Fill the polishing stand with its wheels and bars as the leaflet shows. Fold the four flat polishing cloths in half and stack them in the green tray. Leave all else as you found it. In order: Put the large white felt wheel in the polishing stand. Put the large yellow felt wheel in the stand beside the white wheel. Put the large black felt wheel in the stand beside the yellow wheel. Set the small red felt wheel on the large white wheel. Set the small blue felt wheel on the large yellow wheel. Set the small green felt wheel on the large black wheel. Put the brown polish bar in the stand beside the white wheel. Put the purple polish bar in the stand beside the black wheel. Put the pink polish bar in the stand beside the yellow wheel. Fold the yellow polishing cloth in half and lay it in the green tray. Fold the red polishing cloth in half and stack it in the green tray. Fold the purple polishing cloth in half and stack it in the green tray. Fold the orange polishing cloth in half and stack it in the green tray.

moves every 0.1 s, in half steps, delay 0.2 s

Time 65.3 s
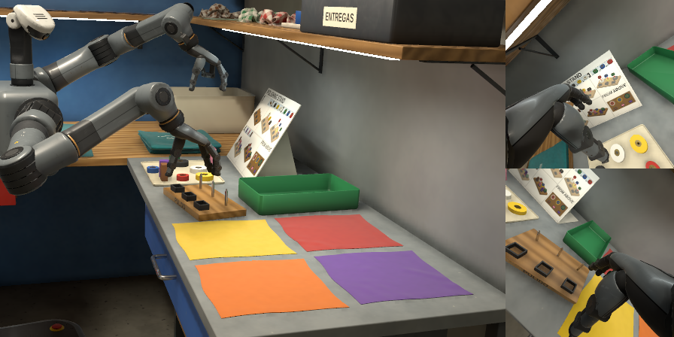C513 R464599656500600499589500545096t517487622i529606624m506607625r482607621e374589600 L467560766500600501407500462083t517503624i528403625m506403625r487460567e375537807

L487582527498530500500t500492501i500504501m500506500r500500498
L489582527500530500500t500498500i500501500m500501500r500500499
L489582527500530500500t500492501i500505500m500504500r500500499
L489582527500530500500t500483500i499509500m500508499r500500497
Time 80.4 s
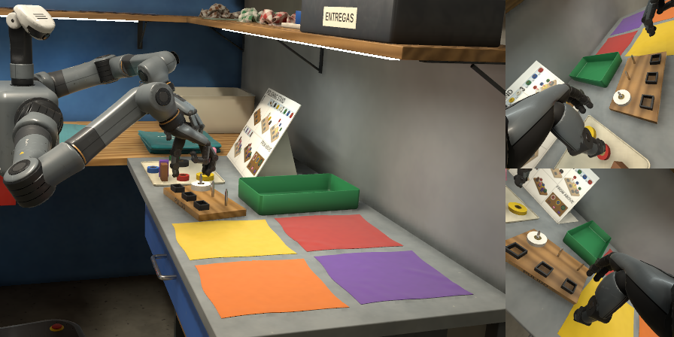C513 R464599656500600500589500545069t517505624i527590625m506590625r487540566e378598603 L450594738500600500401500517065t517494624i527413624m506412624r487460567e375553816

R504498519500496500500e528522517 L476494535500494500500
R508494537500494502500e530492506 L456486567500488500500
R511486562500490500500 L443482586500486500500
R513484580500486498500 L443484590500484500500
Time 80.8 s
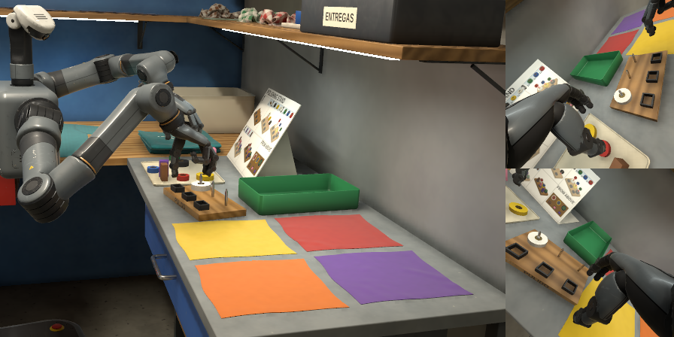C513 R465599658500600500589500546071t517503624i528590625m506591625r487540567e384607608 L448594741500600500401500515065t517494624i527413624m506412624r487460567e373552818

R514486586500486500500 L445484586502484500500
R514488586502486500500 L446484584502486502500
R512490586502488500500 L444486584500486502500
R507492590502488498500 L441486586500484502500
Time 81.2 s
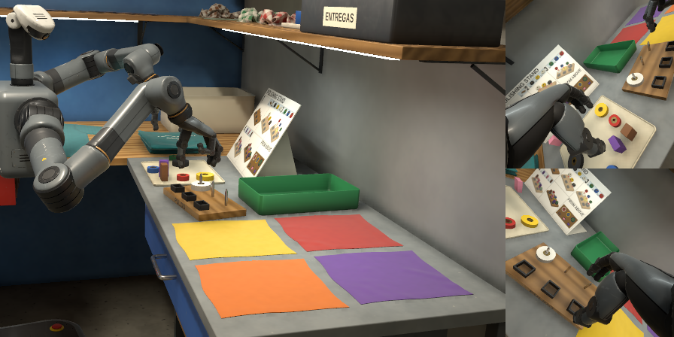C513 R467596674500600499584501554071t517503624i528590625m506591625r487540567e394600609 L436590759501600500400501503065t517494624i527413624m506412624r487460567e357551831

R505496589502488498500 L443488586502484502500
R504500589502490498500 L443490586502486502500
R502502589502490500500 L444490584500486500500
R498504588502490500500e550472534 L443492586500486500500
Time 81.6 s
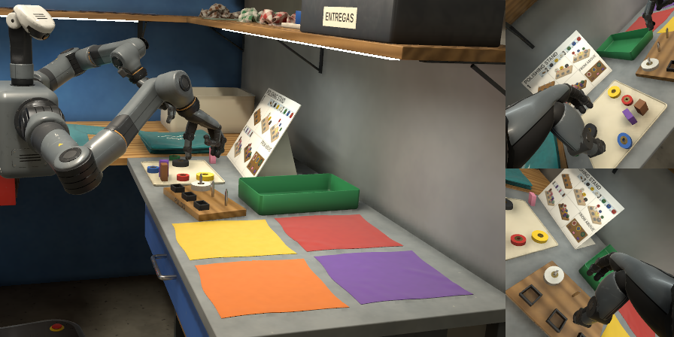C513 R469595693500600499579501561071t517503624i528590625m506591625r487540567e404589612 L423587778500600500400500492065t517494624i527413624m506412624r487460567e337550840

R497504590502490498500e555496543 L443494586500486502500
R497506592502490498500e558508551 L446494584500486502500
R499506591500490500500e561516564 L446494584500486500500
R500506589500490500500 L443492586500484500500
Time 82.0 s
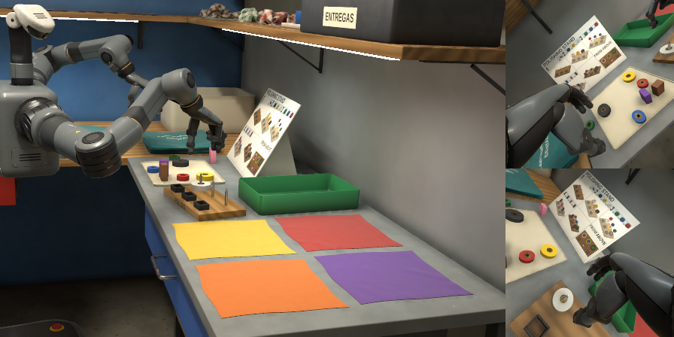C513 R468596711500600500575500567071t517503624i528590625m506591625r487540567e415582619 L411585796500600500402500481065t517494624i527413624m506412624r487460567e313550841

R495506590502492500500 L443494586500484502500
R496506588502492498500 L444494584502486502500
R498508588502490498500 L446494584502486500500e423494451
R498514586502490500500 L443494586500486500500e433498452
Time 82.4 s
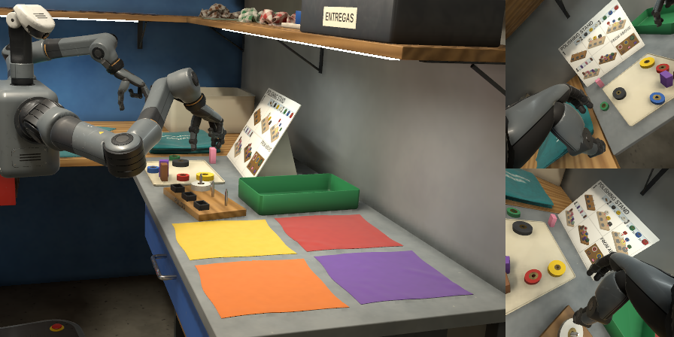C513 R468597731499600499570501572071t517503624i528590625m506591625r487540567e428585634 L398584814500600500404500470065t517494624i527413624m506412624r487460567e290547833

R498526580500492500500 L443492586500486500500e443500455
R497540572500492498500 L446494584500486500500
R498554552 L448496578500486502500
R500560530502498500500 L454494567500488502500
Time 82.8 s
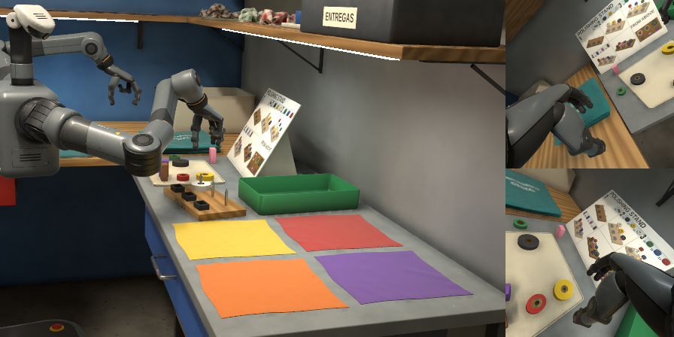C513 R467601749500600499565501576071t517503624i528590625m506591625r487540567e435588649 L386582833500600500408501461065t517494624i527413624m506412624r487460567e275546823

R501552512 L466494550502490500500
R500536502 L478496534502494500500e489508493
R500518500 L490500517500496500500
L497500506
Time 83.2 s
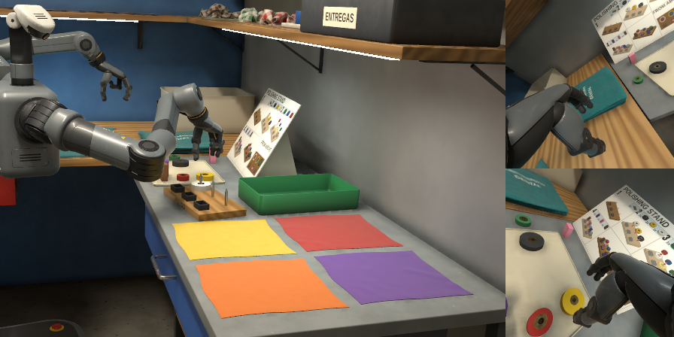C513 R467612758500600500563501578071t517503624i528590625m506591625r487540567e435594654 L375581847500600500412500452065t517494624i527413624m506412624r487460567e269546816

hold
hold
hold
hold
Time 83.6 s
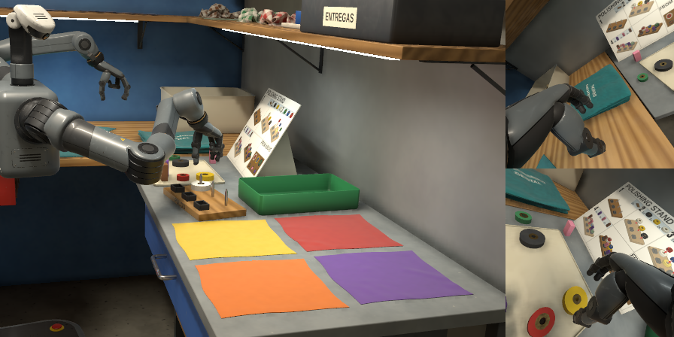C513 R467615758500600500563500578071t517503624i528590625m506591625r487540567e435595654 L374581850500600500413500451065t517494624i527413624m506412624r487460567e268547816

R500508500 L500500500
R500520500
R502532498
R502540498
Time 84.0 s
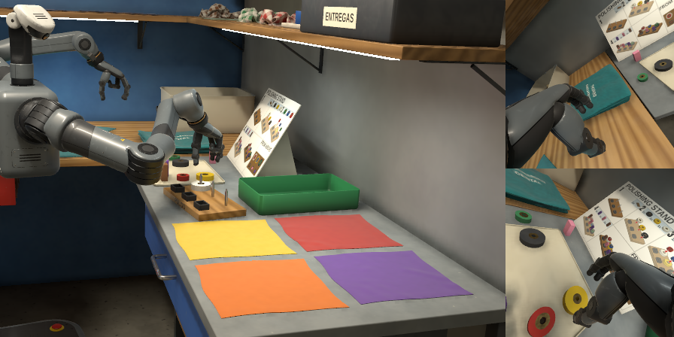C513 R467616758500600500563500578071t517503624i528590625m506591625r487540567e435595654 L374581850500600500413500451065t517494624i527413624m506412624r487460567e268547816

R502542498498498500500
R502540498
R500532498
R500520498
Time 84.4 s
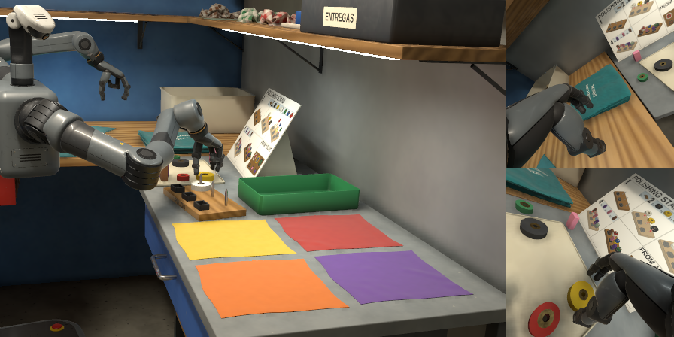C513 R467624757500600499562501578071t517503624i528590625m506591625r487540567e433599653 L374581850500600500413500451065t517494624i527413624m506412624r487460567e268547816

hold
hold
R502502500
hold
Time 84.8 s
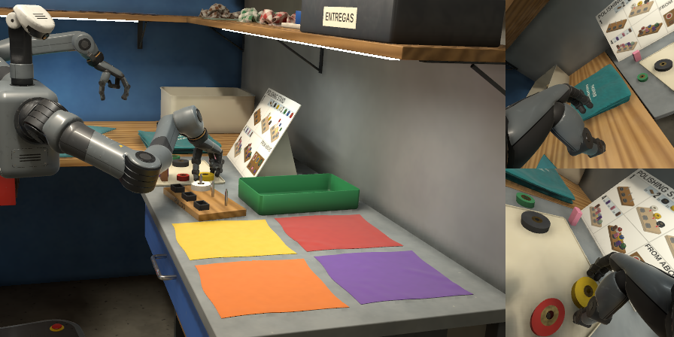C513 R467628757500600500562500578071t517503624i528590625m506591625r487540567e432600652 L374581850500600500413500451065t517494624i527413624m506412624r487460567e268547816

hold
Rt500502500i500497500m500498500
Rt500505500i499494500m500495500
hold
Rt500505500i499494500m500495500
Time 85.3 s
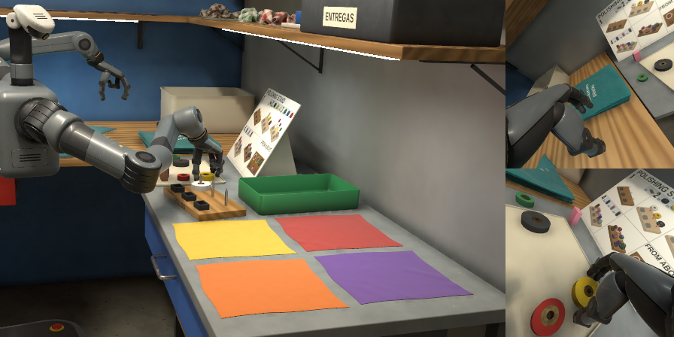C513 R468628757500600500562500578070t517504624i527589625m506590624r487540567e432601652 L374581850500600500413500451065t517494624i527413624m506412624r487460567e268547816

Rt500504500i499495500m500495500
Rt500504500i500495500m500495500
Rt500504500i500495500m500495500
Rt500504500i500495500m500495500
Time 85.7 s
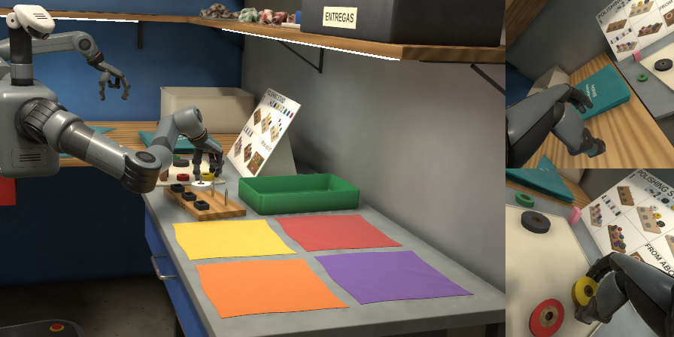C513 R468628757500600499562500578059t517509624i527583625m506585624r487540567e432601652 L374581850500600500413500451065t517494624i527413624m506412624r487460567e268547816

Rt500499500i500500501m500495500
Ri500501500m500495500
Ri500501500m500499500
Rt500507500i500497500m500499500r500500499
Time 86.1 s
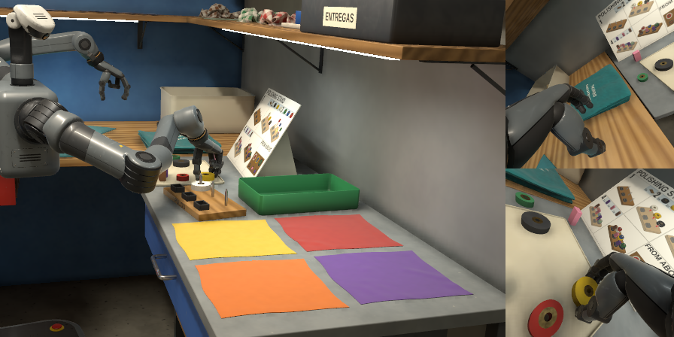C513 R468628757500600500562500578053t517510624i527580625m506579624r487540567e432601652 L374581850500600500413500451065t517494624i527413624m506412624r487460567e268547816

Rt500514499i499493499m500497499r500500497
Rt501518498i499491499m500494498
Rm500493498r500500497
Rt501517498i499490499m500491498r500500497
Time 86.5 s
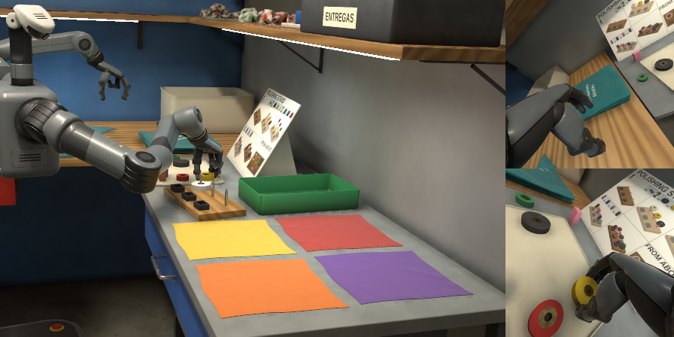C513 R468628757500600500562500578051t517512624i526579625m506578625r487540565e432601652 L374581850500600500413500451065t517494624i527413624m506412624r487460567e268547816

Rr500500497
Rr500500497
Rr500500497
R500498500
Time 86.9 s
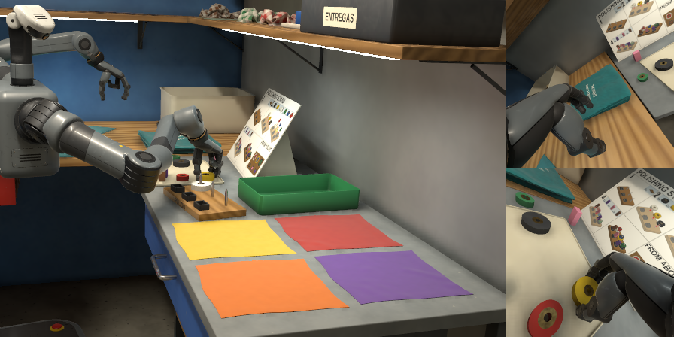C513 R468628757500600500562500578050t517512624i526579625m506578624r487540561e432601652 L374581850500600500413500451065t517494624i527413624m506412624r487460567e268547816

R500482500r500501497
R500462500
R498436496
R499416492t502517498r500501499
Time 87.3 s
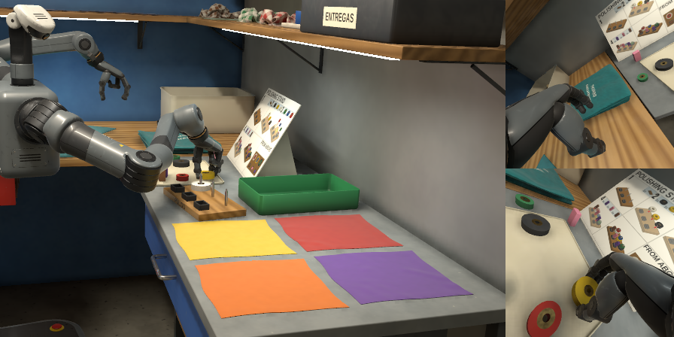C513 R468625757500600499562501578050t517512624i526579625m506578624r487541558e433600652 L374581850500600500413500451065t517494624i527413624m506412624r487460567e268547816

R503412476502502500500
R505422458e501460472
R510442437
R512464419
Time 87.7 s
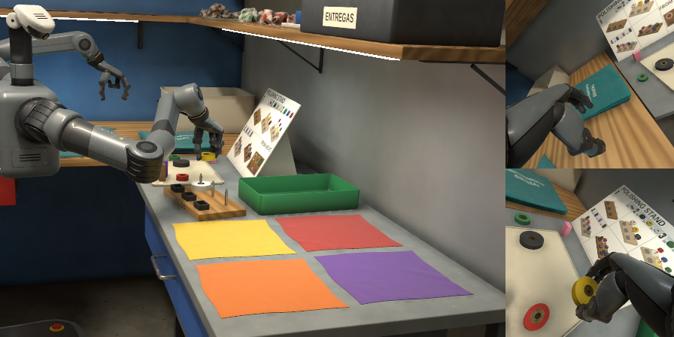C513 R468609753500600500563500578050t517512624i526579625m506578624r487542557e435594652 L374581850500600500413500451065t517494624i527413624m506412624r487460567e268547816

R513484411500500500500
R513494409
R513500407
R515500407
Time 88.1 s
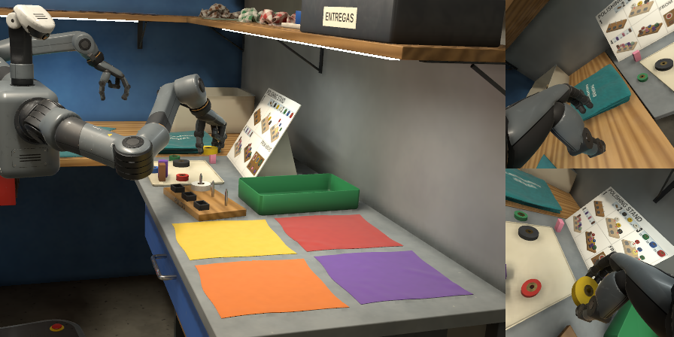C513 R471602736500600501563499578050t517512624i526579625m506578624r487542557e430588639 L374581850500600500413500451065t517494624i527413624m506412624r487460567e268547816

R513500409
R513500409
R513500409
R515500409
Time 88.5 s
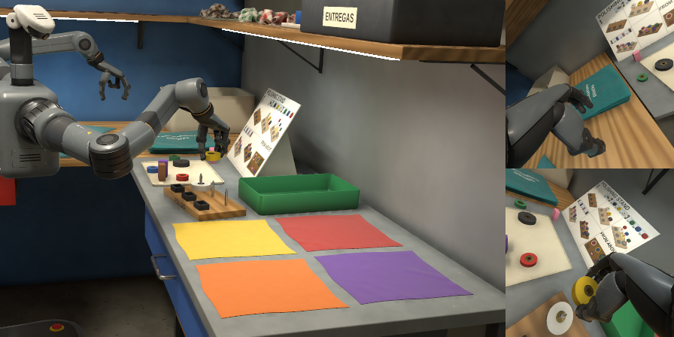C513 R474602716500600501563499578050t517512624i526579625m506578624r487542557e420584623 L374581850500600500413500451065t517494624i527413624m506412624r487460567e268547816

R512508417
R510518429
R507526455
R504528480
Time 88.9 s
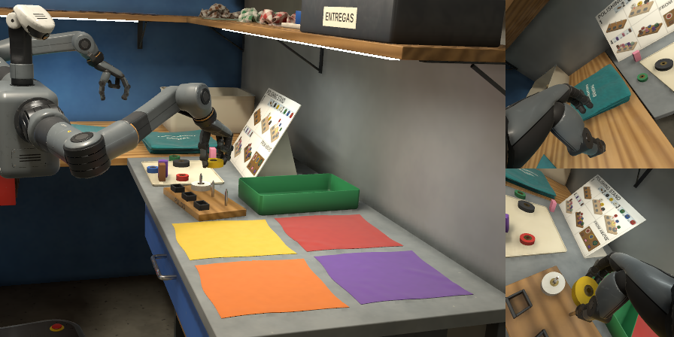C513 R476602699500600501563499578050t517512624i526579625m506578624r487542557e408581613 L374581850500600500413500451065t517494624i527413624m506412624r487460567e268547816

R501518494
hold
R500500500
hold
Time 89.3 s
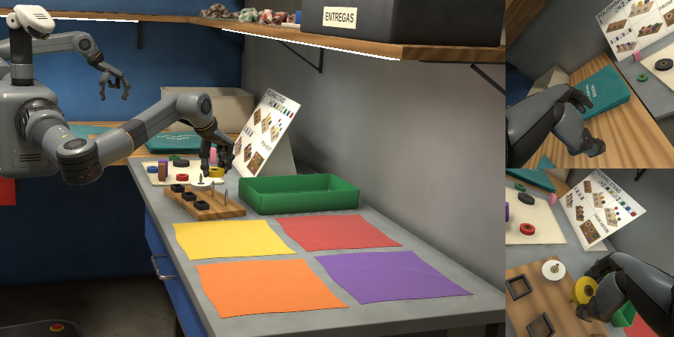C513 R478607693500600500563500578050t517512624i526579625m506578624r487542557e404585611 L374581850500600500413500451065t517494624i527413624m506412624r487460567e268547816

R500502500
R500504500
R498508500
R498512500
R498512498
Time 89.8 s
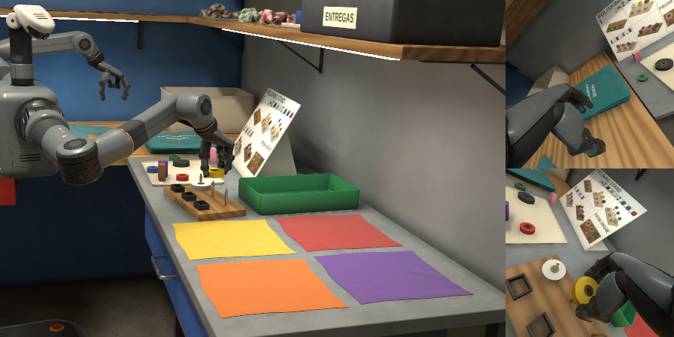C513 R478608693500600500563500578050t517512624i526579625m506578624r487542557e404585611 L374581850500600500413500451065t517494624i527413624m506412624r487460567e268547816

R498512498
R498510500
R500510500
R500512500
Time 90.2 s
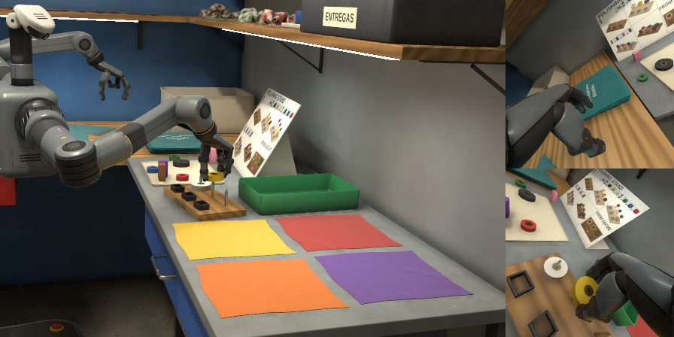C513 R477611693500600500563500578050t517512624i526579625m506578624r487542557e403586611 L374581850500600500413500451065t517494624i527413624m506412624r487460567e268547816

R500512500
R500510500
R500510500
R500512500
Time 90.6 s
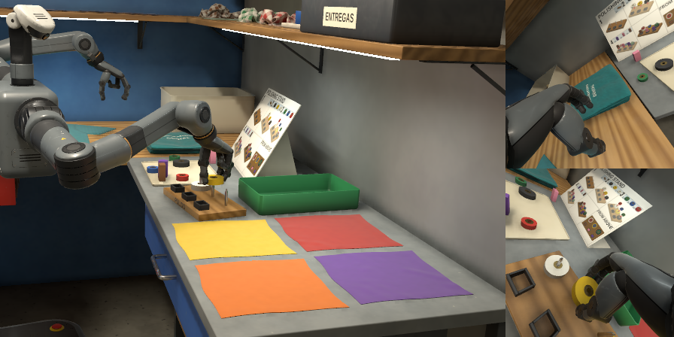C513 R477613693500600500563500578050t517512624i526579625m506578624r487542557e403587610 L374581850500600500413500451065t517494624i527413624m506412624r487460567e268547816

R500512500
R500510500
R500510500
R500512500
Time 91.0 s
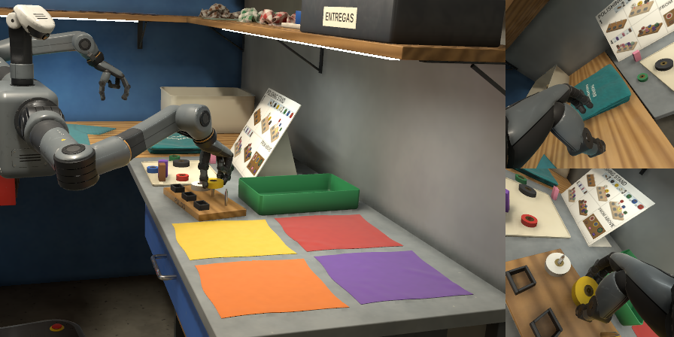C513 R477616693500600500563500578050t517512624i526579625m506578624r487542557e402588610 L374581850500600500413500451065t517494624i527413624m506412624r487460567e268547816

R500512500
R500510500
R498510500
R498512500
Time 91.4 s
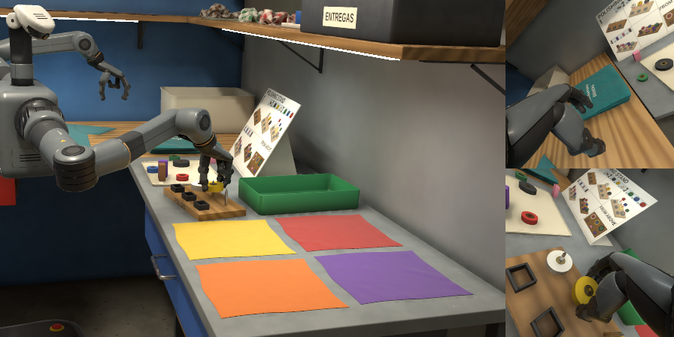C513 R477618693500600500563500578050t517512624i526579625m506578624r487542557e402589610 L374581850500600500413500451065t517494624i527413624m506412624r487460567e268547816

R500512500
R500510500
R500510500
R500512500
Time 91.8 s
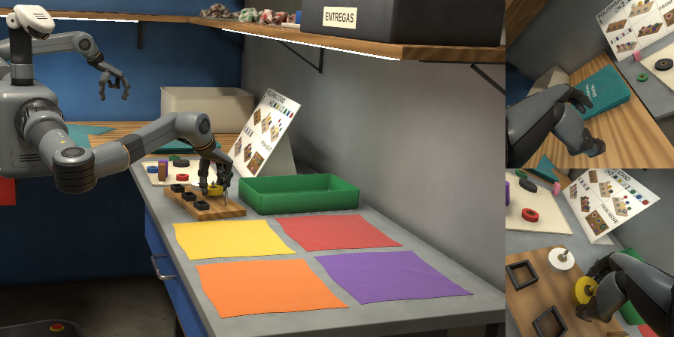C513 R477621693500600500563500578050t517512624i526579625m506578624r487542557e401590610 L374581850500600500413500451065t517494624i527413624m506412624r487460567e268547816

R500512500
R500510500
R500508500
R500500500
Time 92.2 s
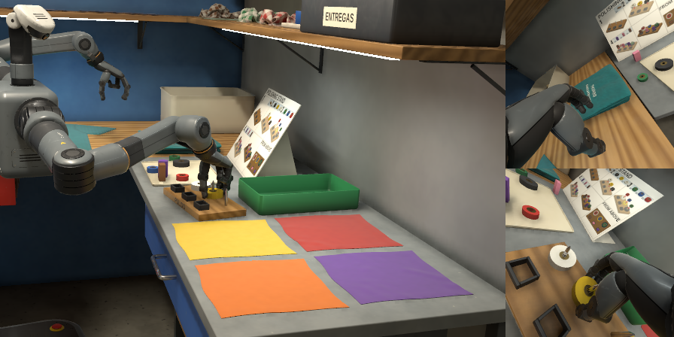C513 R477623693500600500563500578050t517512624i526579625m506578624r487542557e401591610 L374581850500600500413500451065t517494624i527413624m506412624r487460567e268547816

hold
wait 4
Rt501516498m500493499r500501500
Rt500508500i500496500m500497500
Rt500499500i500501500m500500499r500499500
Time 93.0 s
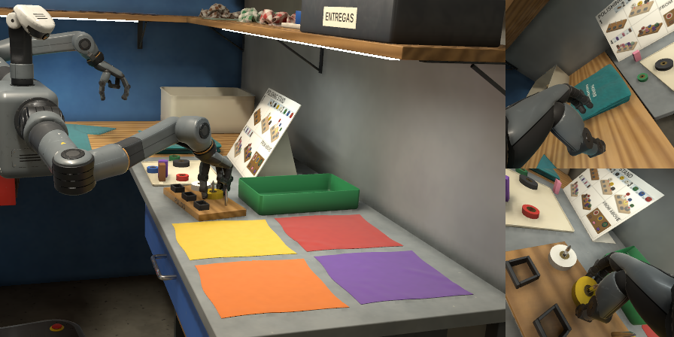C513 R477623693500600500563500578050t517512624i526579625m506578624r487542557e401591610 L374581850500600500413500451065t517494624i527413624m506412624r487460567e268547816

Rm500501500r500499500
Rt500499500i500502500m500502500
Rt500498500i500502500m500502500
Rt500497500i500503500m500503500
Rt500494500i501506500m500507500r500499504
Rt500496500r500499505
Rr500499505
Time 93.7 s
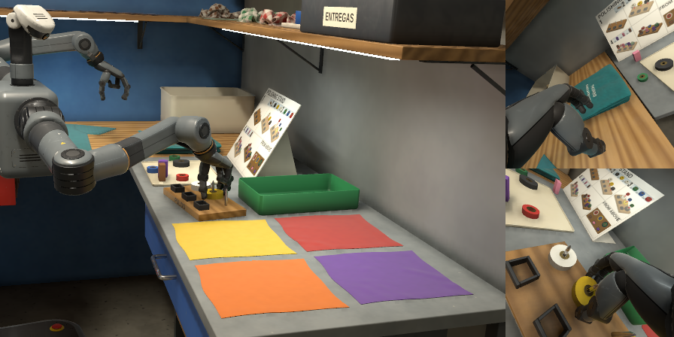C513 R477623693500600500563500578055t517509624i527581625m506580624r487542557e401591610 L374581850500600500413500451065t517494624i527413624m506412624r487460567e268547816

Rt500501500r500499506
Rt500501500m500501500r500500505
Rr500500504
hold
